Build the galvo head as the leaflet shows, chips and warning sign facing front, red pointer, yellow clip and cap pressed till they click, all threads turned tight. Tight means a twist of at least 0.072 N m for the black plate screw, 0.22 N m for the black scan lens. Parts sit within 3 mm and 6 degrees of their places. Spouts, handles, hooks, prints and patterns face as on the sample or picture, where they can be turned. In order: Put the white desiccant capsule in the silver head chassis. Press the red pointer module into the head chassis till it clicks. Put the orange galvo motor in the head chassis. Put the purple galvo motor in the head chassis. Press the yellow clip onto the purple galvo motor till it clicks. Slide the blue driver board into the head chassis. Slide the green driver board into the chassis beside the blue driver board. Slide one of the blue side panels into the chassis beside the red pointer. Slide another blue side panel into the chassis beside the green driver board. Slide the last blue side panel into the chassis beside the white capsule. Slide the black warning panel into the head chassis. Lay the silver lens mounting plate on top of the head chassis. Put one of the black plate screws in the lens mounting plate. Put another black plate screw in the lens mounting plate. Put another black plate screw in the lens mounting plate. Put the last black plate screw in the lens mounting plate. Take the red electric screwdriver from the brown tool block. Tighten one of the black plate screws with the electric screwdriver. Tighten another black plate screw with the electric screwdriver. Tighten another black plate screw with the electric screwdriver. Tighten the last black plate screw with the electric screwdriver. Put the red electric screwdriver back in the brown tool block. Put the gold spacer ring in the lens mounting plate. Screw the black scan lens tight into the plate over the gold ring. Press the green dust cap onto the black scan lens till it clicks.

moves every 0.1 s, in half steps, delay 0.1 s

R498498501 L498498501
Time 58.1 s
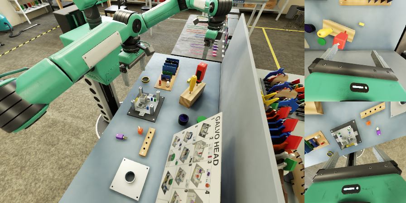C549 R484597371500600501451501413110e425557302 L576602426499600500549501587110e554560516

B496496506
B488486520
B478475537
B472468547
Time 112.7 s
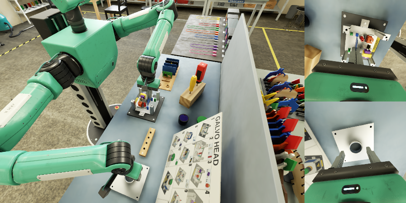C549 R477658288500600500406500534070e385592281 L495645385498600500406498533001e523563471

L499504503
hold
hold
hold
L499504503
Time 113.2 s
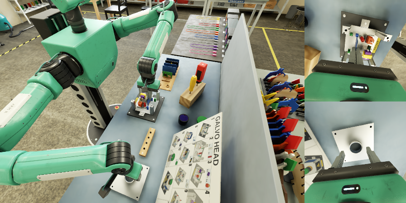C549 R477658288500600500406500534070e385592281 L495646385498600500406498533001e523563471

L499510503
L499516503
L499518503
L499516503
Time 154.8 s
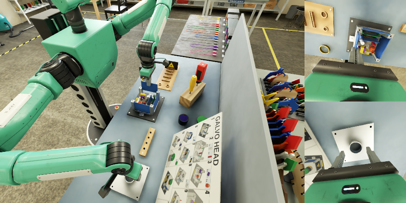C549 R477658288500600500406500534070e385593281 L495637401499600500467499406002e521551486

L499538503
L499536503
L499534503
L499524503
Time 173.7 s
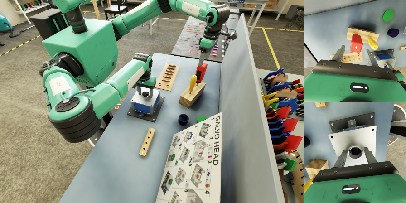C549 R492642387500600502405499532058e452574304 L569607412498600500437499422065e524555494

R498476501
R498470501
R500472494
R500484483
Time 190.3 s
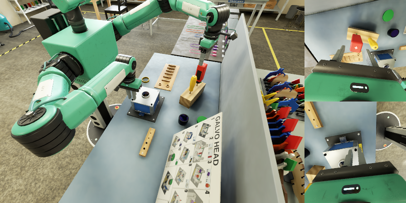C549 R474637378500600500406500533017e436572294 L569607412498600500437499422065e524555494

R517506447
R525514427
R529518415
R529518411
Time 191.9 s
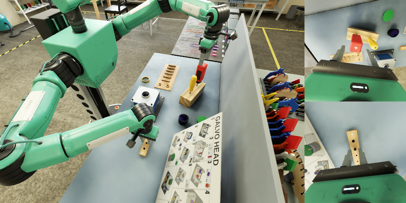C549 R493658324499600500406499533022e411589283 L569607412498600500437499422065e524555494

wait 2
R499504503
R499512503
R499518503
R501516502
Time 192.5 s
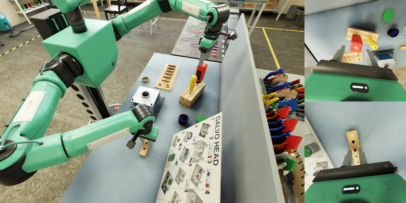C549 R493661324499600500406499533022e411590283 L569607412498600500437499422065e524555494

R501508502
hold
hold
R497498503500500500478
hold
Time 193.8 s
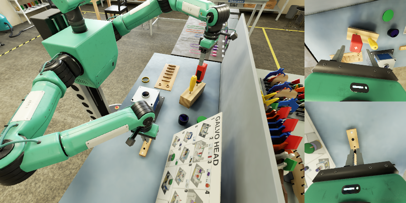C549 R493652326499600501406499533008e411587283 L569607412498600500437499422065e524554494

R490426561e525466510
R489432574
R488444585
R487460594
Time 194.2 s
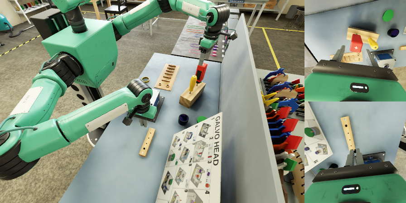C549 R490636344500600500406499533008e417580285 L569607412498600500437499422065e524555494

R487474600
R486486603e566474529
R484494604500500500500e571472536
R484498604e574476539
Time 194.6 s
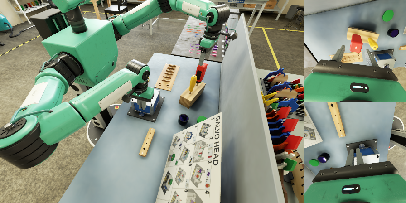C549 R488634366499600500406499533008e431574291 L569607412498600500437499422065e524555494

R486498603e575480543
R486498603e578482551
R485500601e578484557
R485498601e576480564
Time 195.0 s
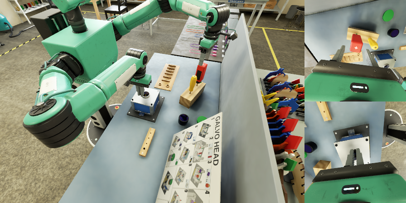C549 R485634386499600500406499533008e447569302 L569607412498600500437499422065e524555494

R487502594
R489512581
R491516558500500500500
R494514536
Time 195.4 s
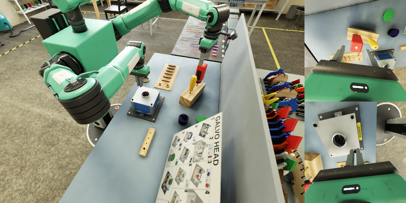C549 R483636404499600500406499533008e461566315 L570607412498600500437499422065e524555494

R496510518
R496504506
hold
hold
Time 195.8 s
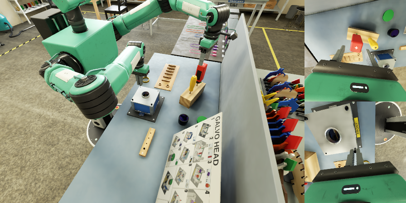C549 R483637405499600500406499533008e463567317 L569607412498600500437499422065e524555494

R498498501
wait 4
R497500499
hold
hold
hold
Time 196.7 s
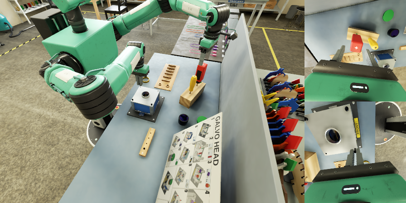C549 R483638405499600500406499533008e463567316 L570607412498600500437499422065e524555494

R499500503
R499502503
R499504503
R498506501
R498506501
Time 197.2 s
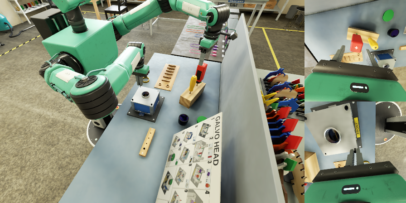C549 R483639405499600500406499533008e463568317 L570607412498600500437499422065e524555494

R498508501
R498510501
R498510501
R498508501
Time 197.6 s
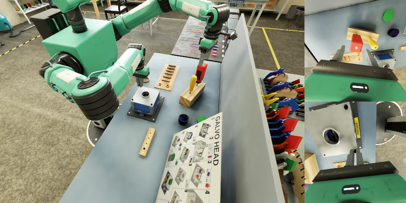C549 R483641405499600500406499533008e464569317 L570607412498600500437499422065e524555494

R498508501
hold
hold
R498500501500500500510
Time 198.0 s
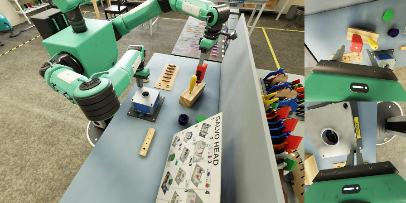C549 R483642406499600501406499533008e464570317 L570607412498600500437499422065e524555494

R498500501500500500509
hold
R498498501
R498496501
R498488501
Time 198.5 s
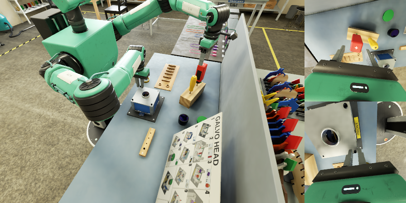C549 R483642405499600501406499533017e464570317 L570607412498600500437499422065e524555494

R498478501
R498470494
R499470485
R502482463e468492471
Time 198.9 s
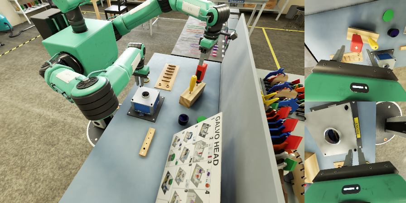C549 R483637405499600501406499533017e462567315 L570607412498600500437499422065e524555494

R504494439e453504453
R504500416
R504502401
R506500394
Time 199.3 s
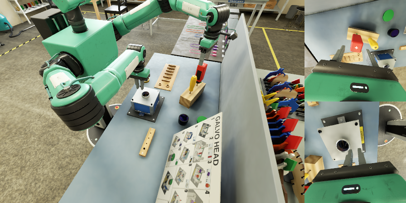C549 R484637387499600501406499533017e448570302 L570607412498600500437499422065e524555494

R508500393500500500505
R508502393e415522448
R509502395e420520456
R509504395e425524463
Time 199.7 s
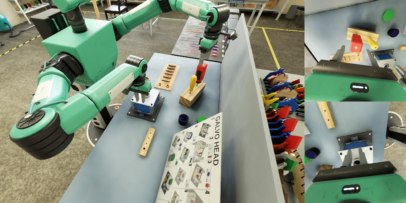C549 R486637366499600501406499533022e429575290 L569607412498600500437499422065e524555494

R509512395e429524468
R508526397
R508538404
R508550406
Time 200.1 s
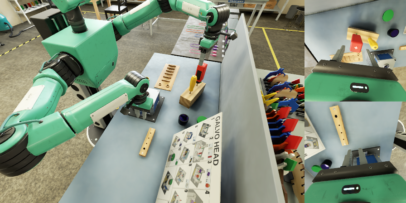C549 R488642342499600501406499533022e415582284 L569607412498600500437499422065e524555494

R508554410
R507554419
R506548430
R503534450e486510497
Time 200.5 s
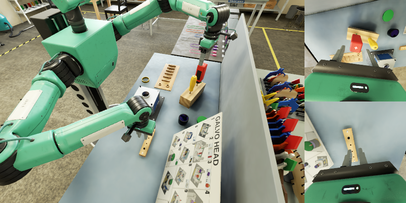C549 R490654323499600501406499533022e407588282 L569607412498600500437499422065e524555494

R501518472e493502498
R500506489
hold
hold
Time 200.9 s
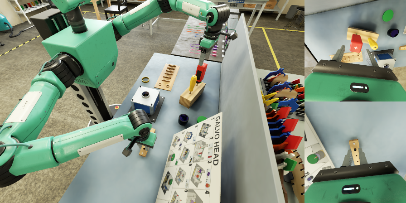C549 R490658317499600500406499533022e406589282 L569607412498600500437499422065e524555494

hold
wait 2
R499496504
R500496506
hold
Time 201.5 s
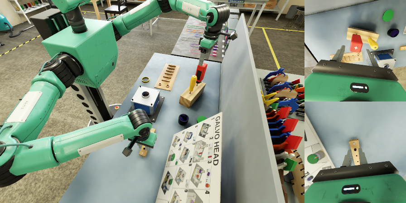C549 R490658317499600500406499533022e406589282 L569607412498600500437499422065e524555494

hold
R499496503
hold
R499498503
R499506503
R499512503
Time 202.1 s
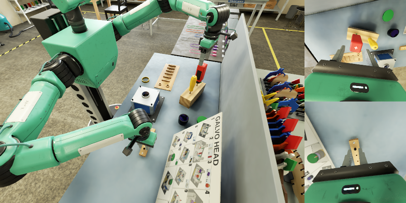C549 R490659317499600500406499533022e406589282 L569607412498600500437499422065e524555494

R499516503
R499514503
R499508503
hold
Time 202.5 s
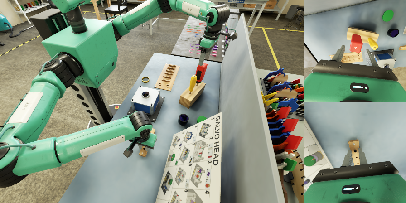C549 R490662317499600500406499533022e407590282 L569607412498600500437499422065e524555494

hold
R499498503500500500478
hold
hold
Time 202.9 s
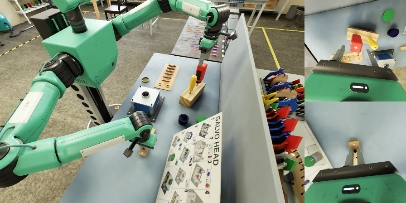C549 R490662317499600500406499533008e407590282 L569607412498600500437499422065e524555494

hold
R499496503
R499488503
R499478503
R500458506
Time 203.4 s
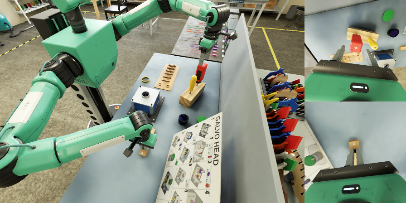C549 R490659317499600500406499533008e406589282 L569607412498600500437499422065e524555494

R500442513
R504430528
R509424548e531470508
R514432567e545462513
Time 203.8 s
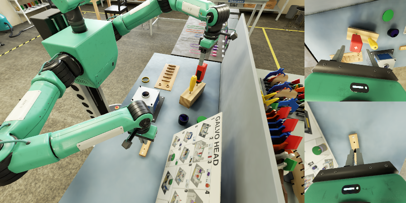C549 R492646323499600500406499534008e409585283 L569607412498600500437499422065e524555494

R517444583
R520460591
R522474596
R521488599
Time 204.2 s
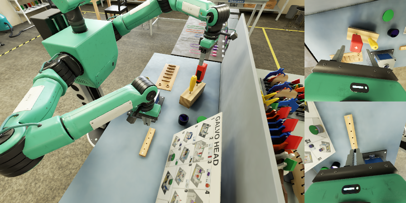C549 R496637342499600500406499533008e422578287 L569607412498600500437499422065e524555494

R522492601e578480533
R521494599e578476540
R521492599
R521492599
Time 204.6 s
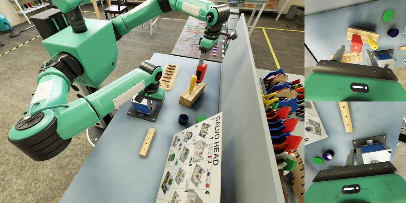C549 R501635364499600500406499533008e439573296 L569607412498600500437499422065e524555494

R523494598
R523494598
R520494597e571484561
R518502585
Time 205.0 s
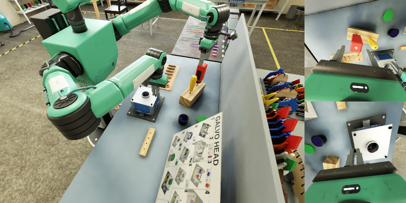C549 R507634387499600500406499533008e456570308 L570607412498600500437499422065e524554494

R514508569
R509514548
R506512528
R500506513
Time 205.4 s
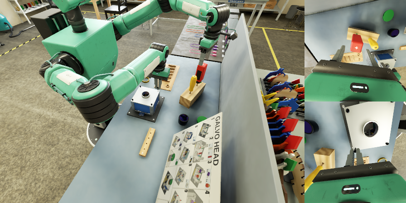C549 R510637396499600501406499533008e464571316 L570607412498600500437499422065e524554494

hold
R497498499499500498500
hold
hold
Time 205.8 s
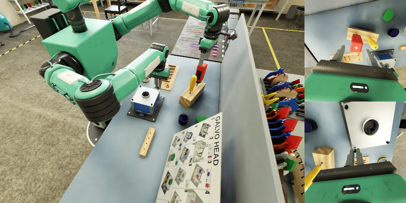C549 R510637396499600501406499533008e464571316 L570607412498600500437499422065e524554494

hold
hold
R497500499
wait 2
R497498499
hold
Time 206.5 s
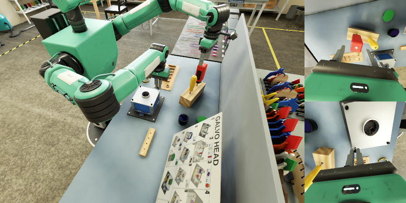C549 R509637396499600501406499533008e464571316 L570607412498600500437499422065e524554494

hold
R498502501
R498506501
R498508501
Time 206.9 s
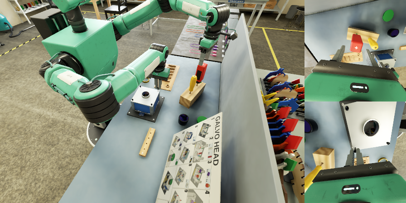C549 R509638396499600501406499533008e464571316 L569607412498600500437499422065e524554494

R498508501
R497508499
R496508499
R498508501
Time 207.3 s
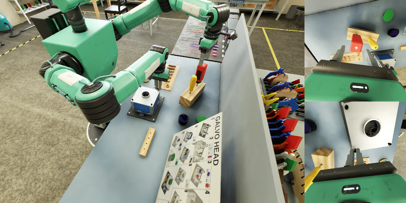C549 R509640396499600501406499533008e464572316 L570607412498600500437499422065e524554494

R498510501
R498508501
R498506501
R498504501
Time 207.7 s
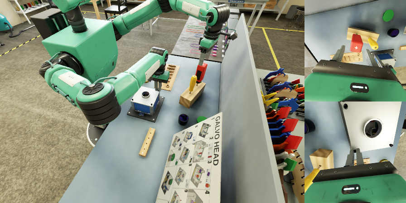C549 R509642396499600500406499533008e465573316 L570607412498600500437499422065e524554494

hold
hold
R498502501500500500510 L499504498
R498502501500500500509 L498512494500502500500
L498526494500504500500
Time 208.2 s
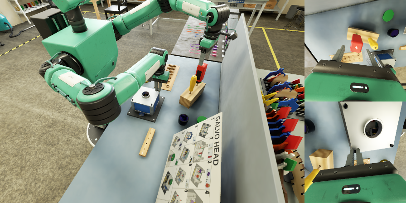C549 R509642396499600500406499533017e465574316 L570608412498600500437499422065e524555494

R498496501 L499538496
R498488501 L497546499
R498478501 L496546501
R498470494500498500500 L496546501
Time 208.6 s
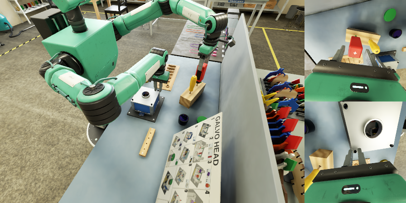C549 R509641396499600501406499533017e464573316 L570616411498600500436499423065e526559494

R497468486500496500500 L498542501
R499478467500494500500 L498530501
R499490445500490500500e467500467 L498518501
R499494422500484500500e453506453 L497508499e501504491
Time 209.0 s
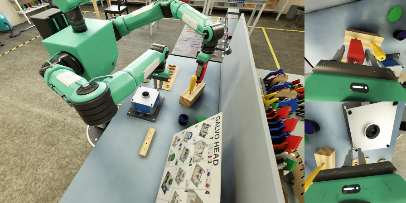C549 R510636390499600501405499530017e459571311 L570625411498600500436499423065e527563494

R498494405500480500500e444514446 L497502499500500500460
R499494396500480500500e440516447 L496498499500500500460
R500494394500480500540 L496498501500500500460
R501494396500478500540 L498498501500500500490
